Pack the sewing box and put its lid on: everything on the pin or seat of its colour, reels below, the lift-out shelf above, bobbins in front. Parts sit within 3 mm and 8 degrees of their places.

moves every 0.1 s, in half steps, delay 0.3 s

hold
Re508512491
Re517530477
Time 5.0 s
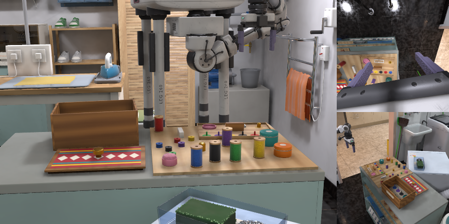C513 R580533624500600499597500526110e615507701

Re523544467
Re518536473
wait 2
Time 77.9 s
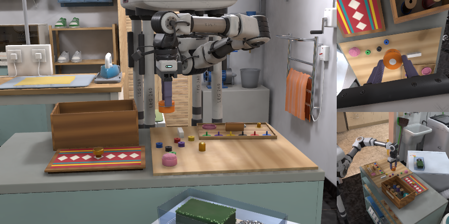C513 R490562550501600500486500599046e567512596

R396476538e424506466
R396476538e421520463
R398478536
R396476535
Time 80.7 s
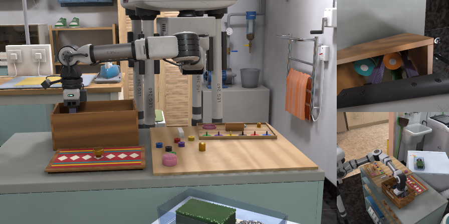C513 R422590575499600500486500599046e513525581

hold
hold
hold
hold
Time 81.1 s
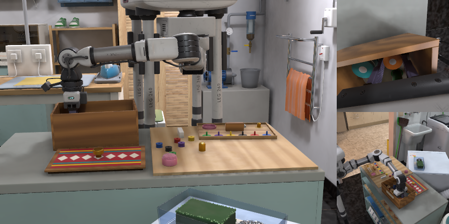C513 R422591575499600500486500599056e513526581

hold
hold
R500464500
R503430500
R516406500
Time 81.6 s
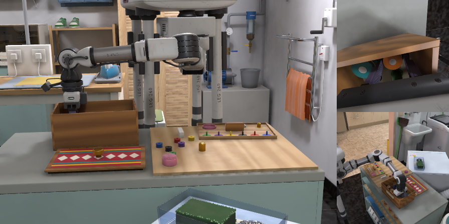C513 R422591575499600500486500599054e513526581

R533406502
R547428501500490500500
R552458500500478500476
R550480500501468498500
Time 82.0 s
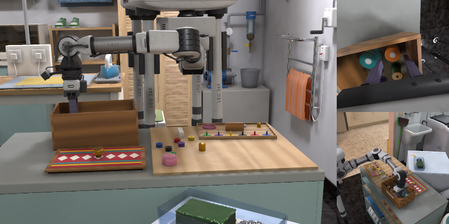C513 R425574575499600500486500599054e516518583

R544490501501464498500e540500500
R543494500501460498500e538514496
R543494500500460500500e541510498
R547496501500460500500
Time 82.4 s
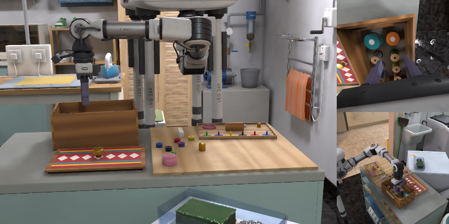C513 R435567575499600499466500594040e526514584

R548496502500460500500
R552498500501460498500
R555498500501460498500e552504507
R558500500501460498500e554520504
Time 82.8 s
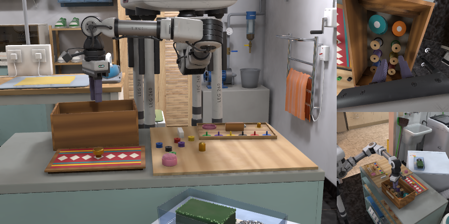C513 R445566575498600499440500580030e536514585

R560500501500460500500e556514509
R562502501500460500500e557500517
R562500501500460500500
R562502501501460498500
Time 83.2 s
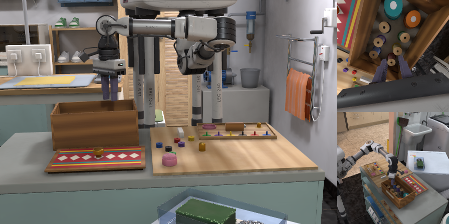C513 R457566575499600499420500560030e547516586

R561500500501460498500
R561500502501460498500
R561500502500460500500
R562502501498460499500e553506527
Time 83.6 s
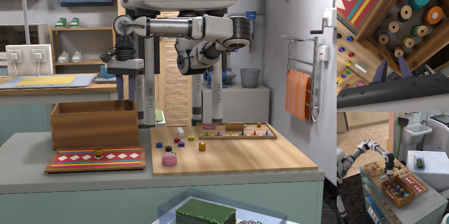C513 R468566575499600499407500537030e560514592

R561502500501460498500e551524520
R561502500501460498500e551524523
R562502501500460500500e551510533
R561502502500460500500
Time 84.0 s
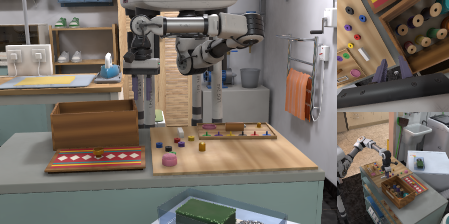C513 R483566576500600499400500505030e571515597

R561500502501460498500
R560500501501460498500
R561500500500460500500
R562502501500462500500
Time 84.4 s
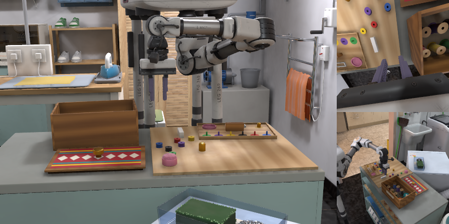C513 R496567576500600499403500476030e581515605

R562502501501460498500
R561500502501460498500
R560500501500460500500e536502547
R560502501500460500500
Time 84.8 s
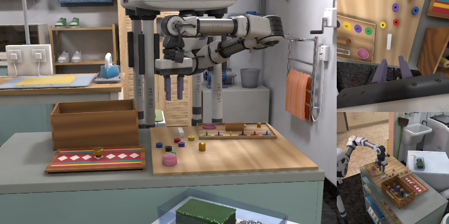C513 R507567576500600499412499453030e590514616

R561502500502460501500
R560502501501460498500
R557500501501460498500
R554502502500460500500
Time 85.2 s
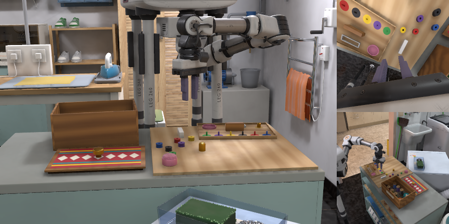C513 R520567576500600499430499429030e598514626

R552502500500460500500
R548504499500460500500
R545504499500460500500
R541504501500460500500e512508529
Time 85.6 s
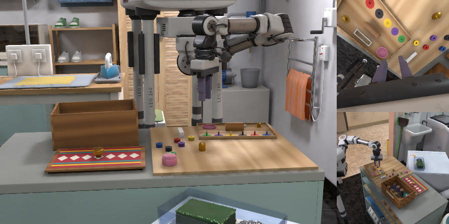C513 R533568577500600500456500410030e602513636

R540504500501462498500e520534517
R545506499501466498500e520534520
R552512500500472500500
R551522502500482500500
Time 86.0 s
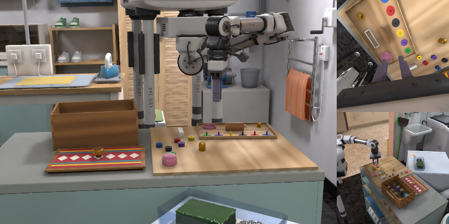C513 R541568577500600500480500402030e605515642

R541530501
R524524500
R510510501
hold
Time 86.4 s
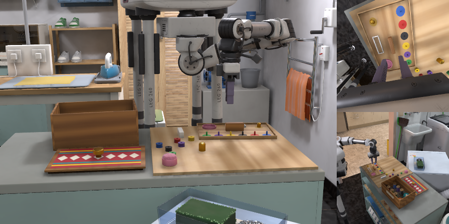C513 R551572577500600500498500400030e608519648

R500500500
R500502500
R500516497
R500532497
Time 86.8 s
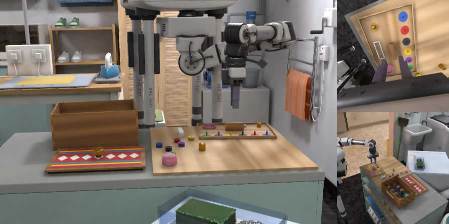C513 R553574577500600500497500400030e609520649

R498544499
R498550499
R500550500
R500546500
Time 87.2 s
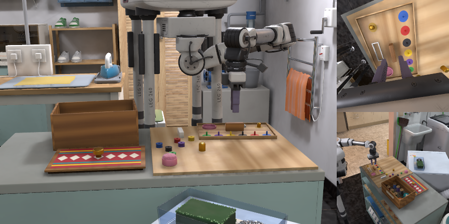C513 R553580577500600500498500400030e609522648

R500536500
R500528500
R500518500
R500510500500500500470
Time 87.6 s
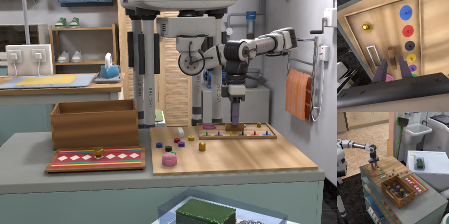C513 R553589576500600500497500400030e610526647

R500506500
hold
hold
R500500500
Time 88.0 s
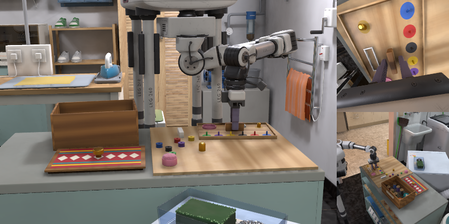C513 R553592576500600500497500400018e610527647

hold
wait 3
R487472500
R474444499500502500500e490476487
R460442497500510500500e488476477
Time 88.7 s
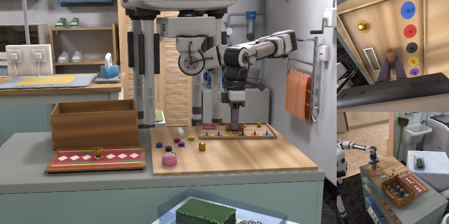C513 R553592577500600500497500400013e610528647

R453458496500520500500e486484467
R456472496500530500500e487492465
R463480497500536500500
R466484500500538500500
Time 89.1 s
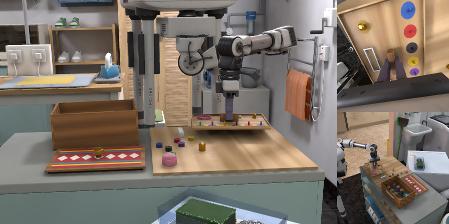C513 R545581576500600500488500401013e608523642

R464484498500540500500
R463484497500540500500
R460484497502540501500
R457484498500538503500
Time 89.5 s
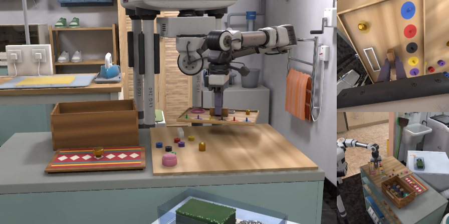C513 R538578576500600500464500407013e605523636

R454484498499538502500
R453482496500538500500
R450482497500540500500
R449482495500540500500
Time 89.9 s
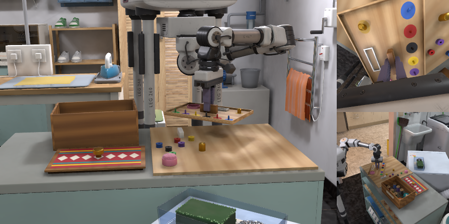C513 R528575575500600500436500423013e602522629

R450482497500538500500
R450482497500538500500
R447482497499540502500
R447482497499540502500e468506457
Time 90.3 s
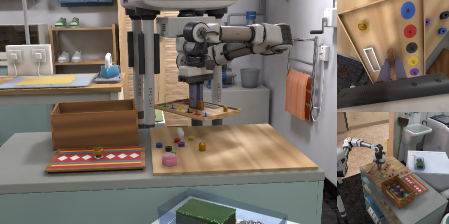C513 R518571574500600500417500444013e596521620

R449482495500538500500
R449482495500538500500
R447482497500540500500
R449482498500540500500
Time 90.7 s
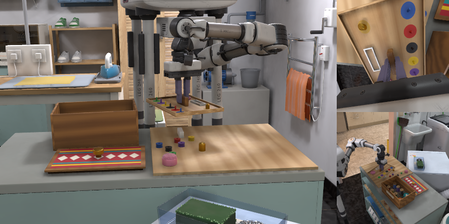C513 R508568573500600500406500467013e590521611

R450482497500538500500
R449482495499538502500
R449482495499538502500
R450482497500540500500
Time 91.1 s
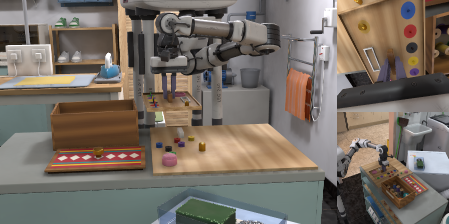C513 R497564573500600500400500495013e581520603

R450482497500540500500
R447482497500538500500
R447482497500538500500
R449482498500540500500
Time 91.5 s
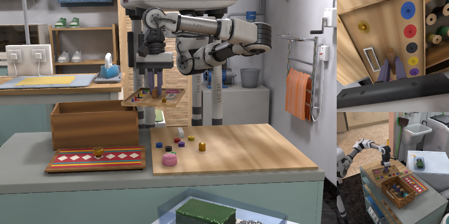C513 R487560572500600500403500523013e572520596

R450482497499540502500
R449482495497538500500
R449482495498538499500
R450484497500538500500
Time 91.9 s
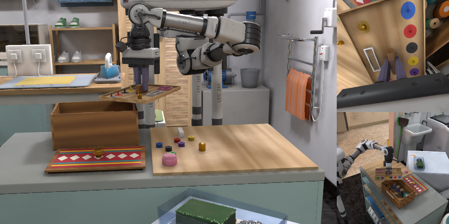C513 R474556571500600500415500553013e562519590

R450484497500540500500e454492487
R453486496500540500500e457476495
R454488498500538500500e457478495
R457490498499538502500
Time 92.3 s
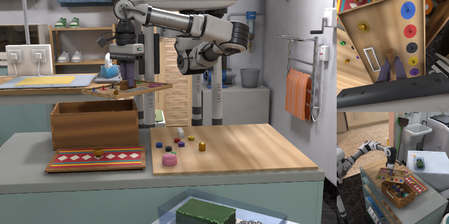C513 R465553570501600499431501572013e551518587

R460492497499540502500
R463492497500540500500
R466494497500538500500
R469498497500538500500
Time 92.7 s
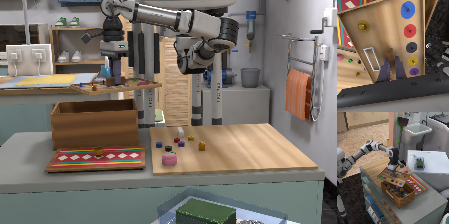C513 R456551570501600499454501589013e542515585

R469502497500536500500
R454522498498526499500
R442542497498514499500
R457558498
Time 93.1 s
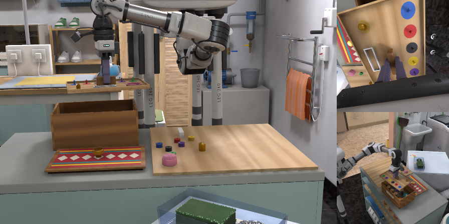C513 R448551569501600499483501599013e535517583

R483558498
R500538500500500503500
hold
hold
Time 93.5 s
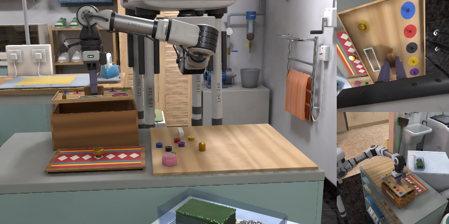C513 R441563569502600498487502599013e528521581

hold
R505498497495498496500
R508500494492498491500
R505506497
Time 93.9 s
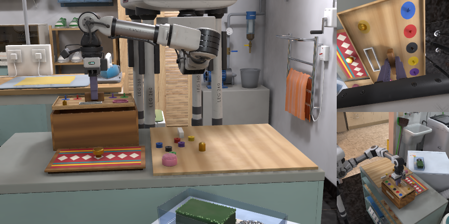C513 R441563569501600498487502599013e529522581

R501510498
R500510500
R499504502
R495500503
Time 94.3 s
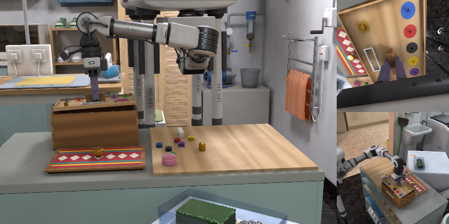C513 R442565568505600495486506599013e528521581

R493500505
hold
R499502502502500501500
R500506500505500504500
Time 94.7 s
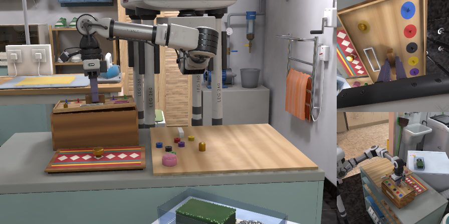C513 R441565569505600495486506599013e527522581

R500508500506500505500
R501508498
R501508498503500503500
hold
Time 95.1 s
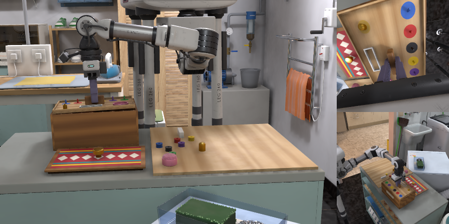C513 R441567569503600498486503599013e528523581

hold
hold
R500510500
R500522500
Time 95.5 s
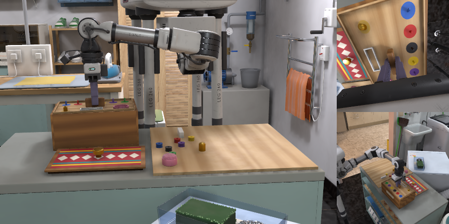C513 R441568568501600499486501599013e529524581

R501532498
R501534498
R500532500
R502528501
R502518501
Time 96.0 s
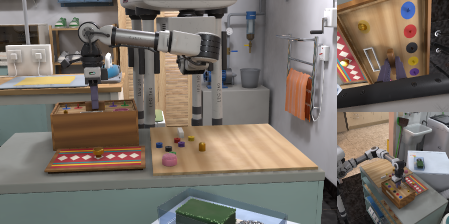C513 R441573568502600499486501599013e530527580

R500510500499500502510
R498504499
R500502500500500500500
hold
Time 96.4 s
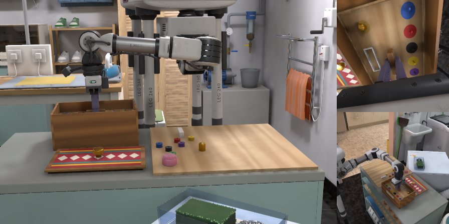C513 R441578568501600499486501599013e530529580

hold
hold
R500464500
R503430497
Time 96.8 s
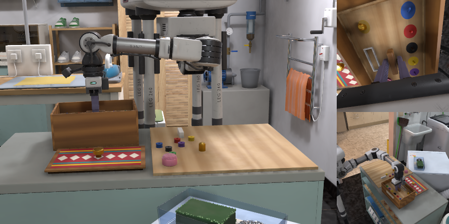C513 R441578568501600499486501599023e530529580

R519410484
R541418467500498500513e523470510
R565444445500492500500
R581476433500484500500
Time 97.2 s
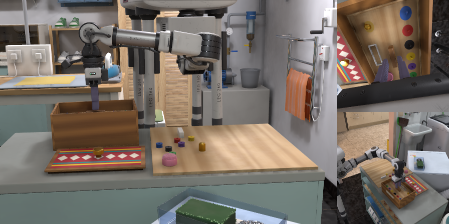C513 R443567567501600499486502599023e531524581

R589500427500482500500e567480518
R591512425502482501500e565482519
R589516424502482501500
R589520424500484500500
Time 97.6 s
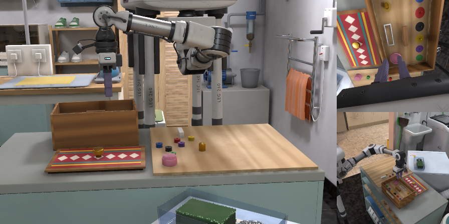C513 R461560552501600499476501597036e542520583

R589524424500484500500
R589524427500484500500
R588530428500482500500
R585538428500482500500
